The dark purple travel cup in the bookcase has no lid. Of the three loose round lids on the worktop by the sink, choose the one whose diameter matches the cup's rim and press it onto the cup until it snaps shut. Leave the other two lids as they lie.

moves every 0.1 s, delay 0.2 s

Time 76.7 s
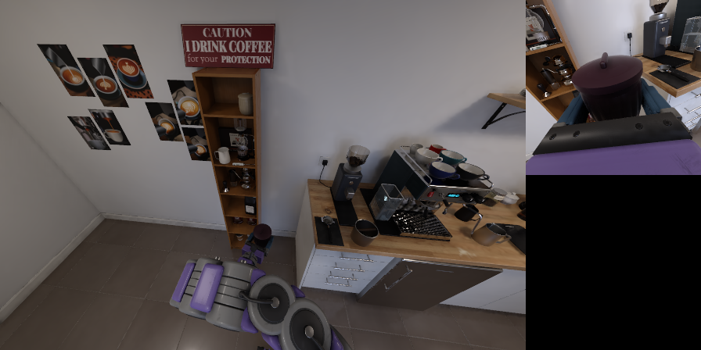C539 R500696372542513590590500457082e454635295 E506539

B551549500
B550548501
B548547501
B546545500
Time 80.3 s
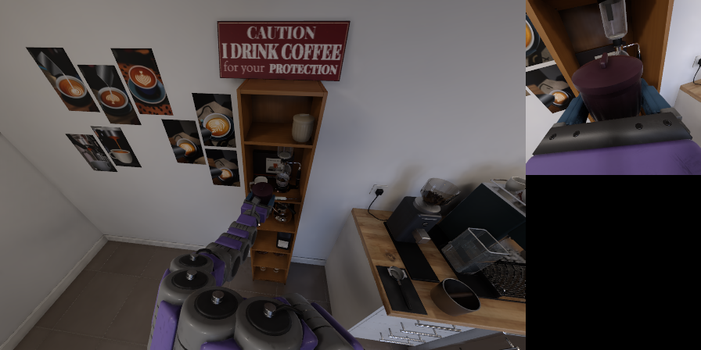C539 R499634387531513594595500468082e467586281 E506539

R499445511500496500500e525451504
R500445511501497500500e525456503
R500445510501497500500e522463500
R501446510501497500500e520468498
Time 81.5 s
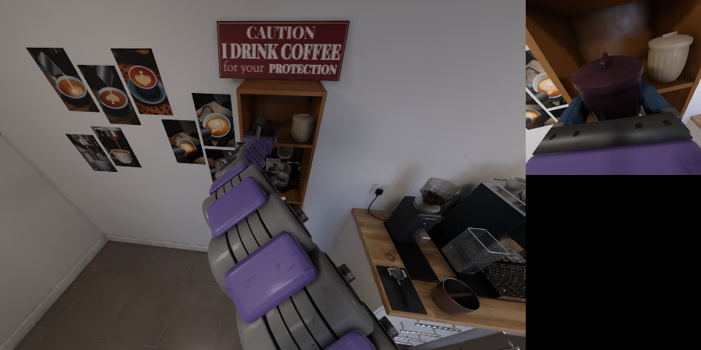C539 R501578414522513597598499478082e495549299 E506539

R510501546
R509500545
R509501542
R507501535
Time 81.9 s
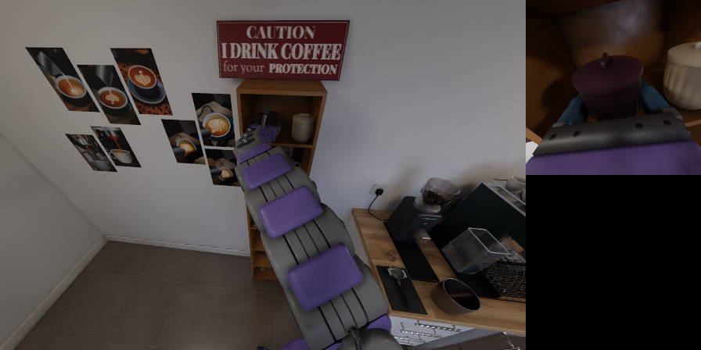C539 R506578436522513597597499478082e503554319 E506539

R505502528
R503501518
R502502510
R501500503
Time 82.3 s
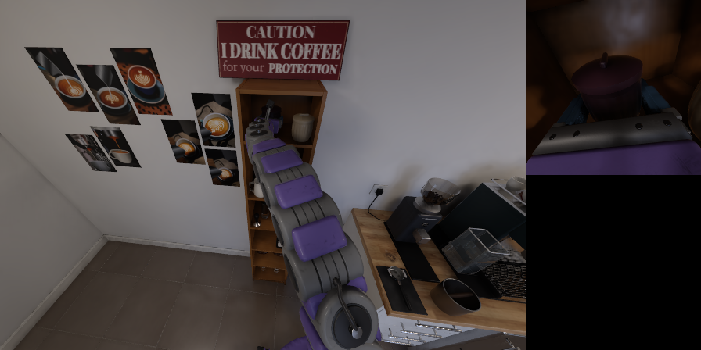C539 R509579450522513597598499478082e507560331 E506539

hold
hold
hold
hold
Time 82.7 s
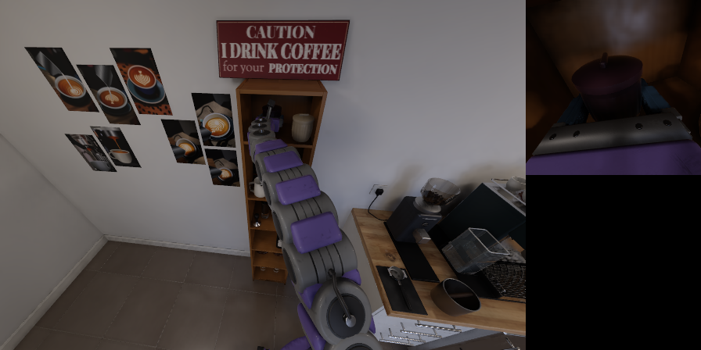C539 R509579452521512597598499479082e507561332 E506539

hold
hold
R502500497
hold
hold
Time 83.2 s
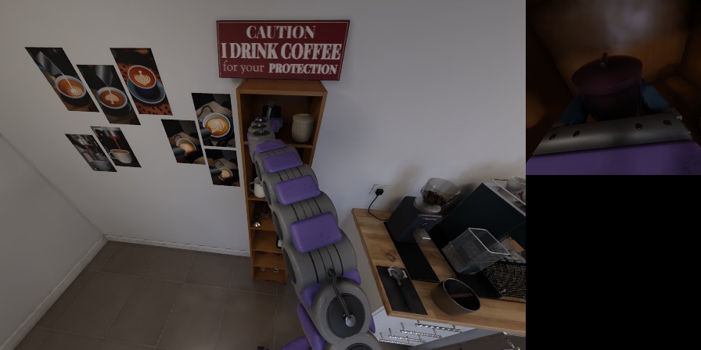C539 R509580452521512597598499479082e507562332 E506539

hold
hold
R501499498
R502501498
R502502499
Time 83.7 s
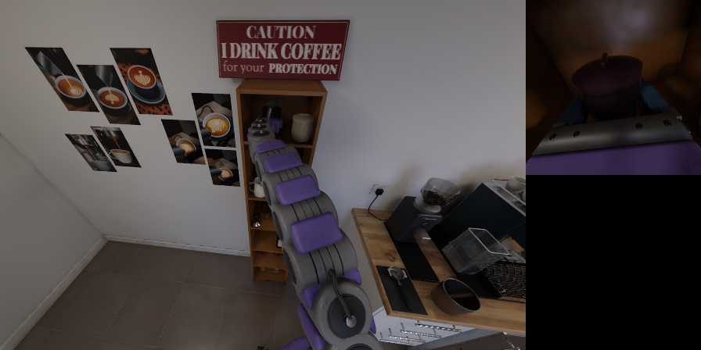C539 R509580452521512597598500479082e507562332 E506539

R502502499500499501500
R502503498
R502503498
R502498498
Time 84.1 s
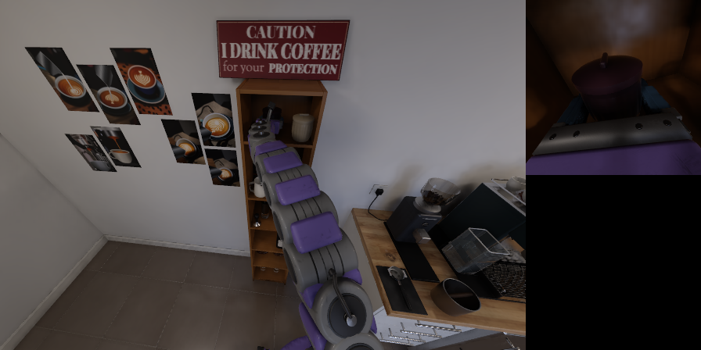C539 R509581453520512597598500480082e508562332 E506539

hold
hold
hold
hold
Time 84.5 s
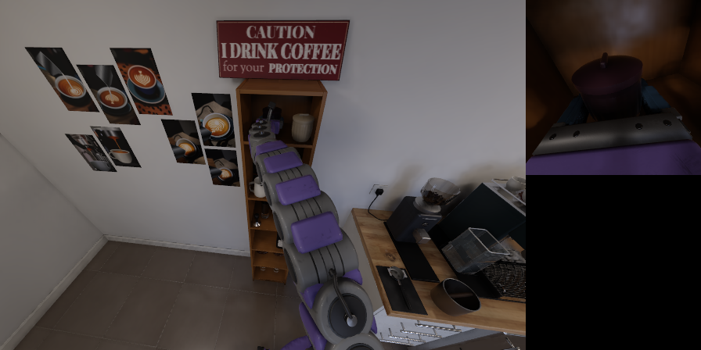C539 R509581453520512597598500480082e508562332 E506539

hold
hold
R502498498501500500512
hold
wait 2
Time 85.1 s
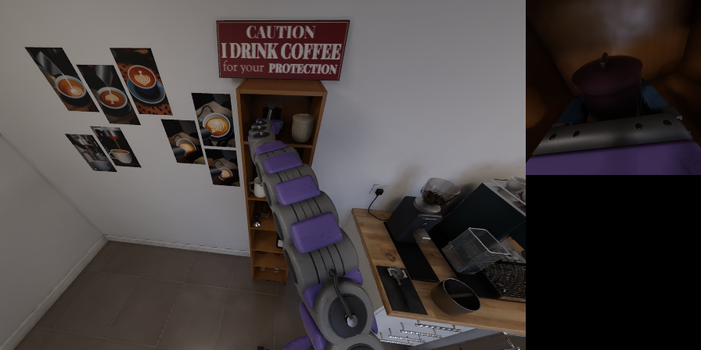C539 R509581452520512597598500480086e508562332 E506539

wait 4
R502497498
hold
hold
hold
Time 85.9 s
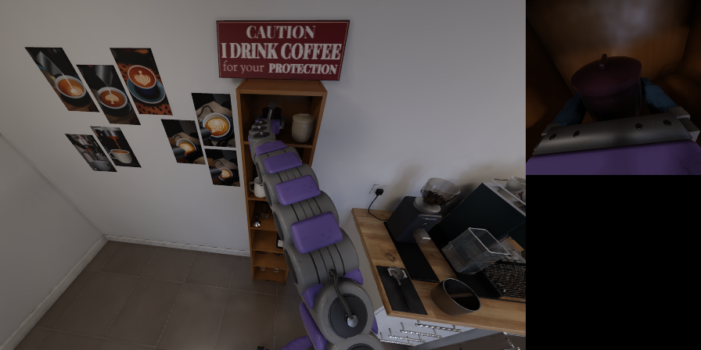C539 R509581452520512597598500480094e508562332 E506539

R500498493
R499498487
R497498477
R495498468499500500500
R493498459
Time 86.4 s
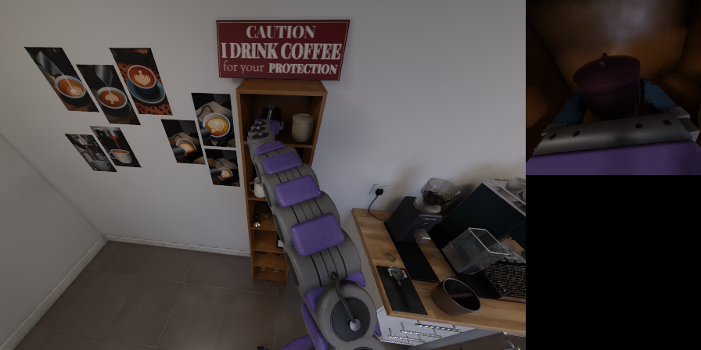C539 R509581449520511597598500480094e506560327 E506539

R491498453
R490498449
R490499447
R491500448e480491455
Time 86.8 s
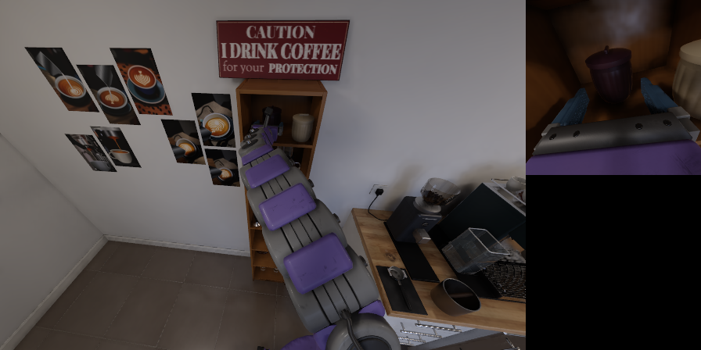C539 R505581431520512597598500480094e497555309 E506539

R491499452
R494498464
R497499476
R499499488
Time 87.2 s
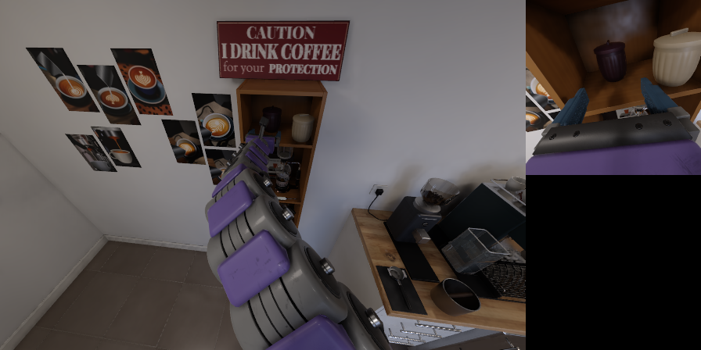C539 R501581411520512597598500480094e489553291 E506539

hold
hold
hold
hold
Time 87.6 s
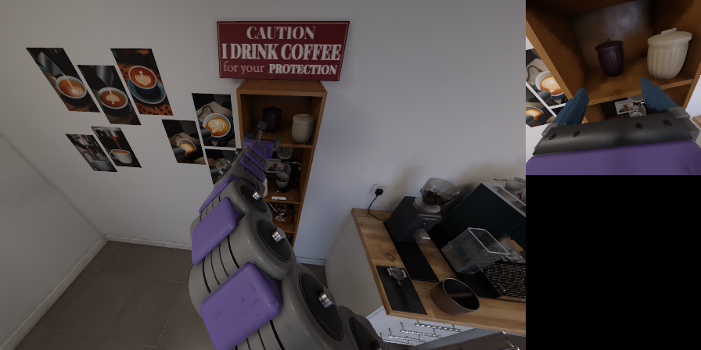C539 R500581407520512597598500480094e488553288 E506539

hold
R501499498
R500499498
hold
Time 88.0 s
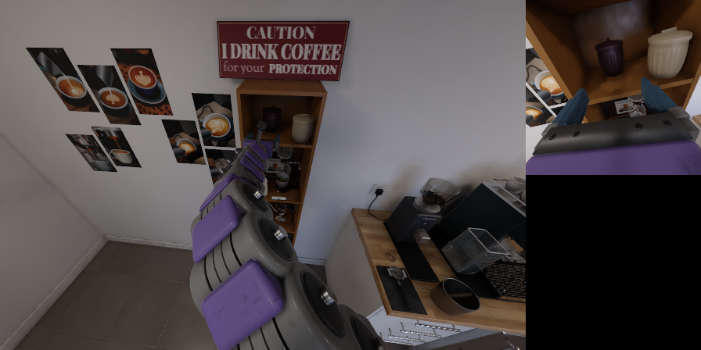C539 R500581407520513597598500480094e488553288 E506539

hold
hold
hold
hold
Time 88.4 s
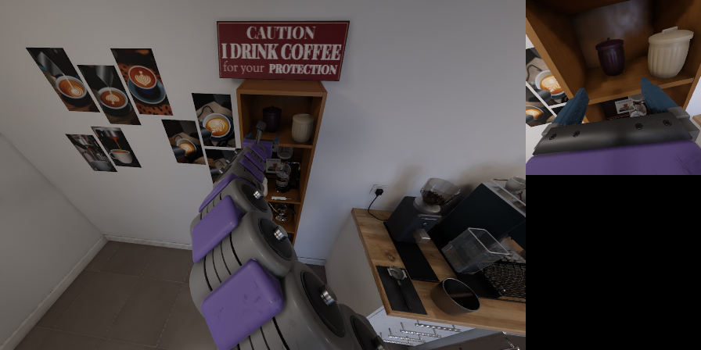C539 R500581407520513597598500480094e488552288 E506539

hold
hold
hold
hold
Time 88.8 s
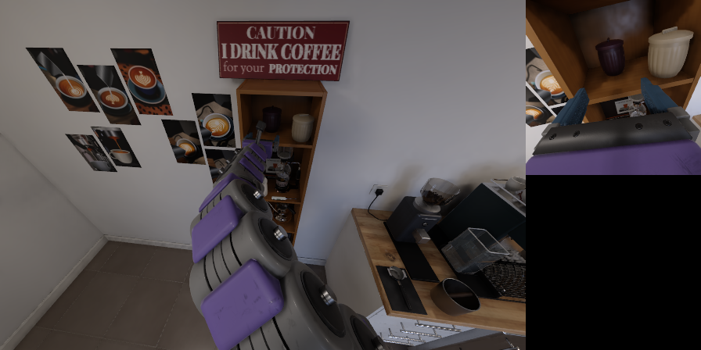C539 R500581407520513597598500480094e488552288 E506539

hold
hold
hold
hold
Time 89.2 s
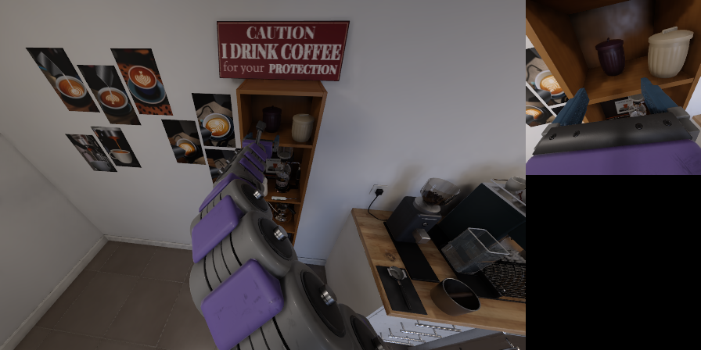C539 R500581407520513597598500480094e488552288 E506539

done
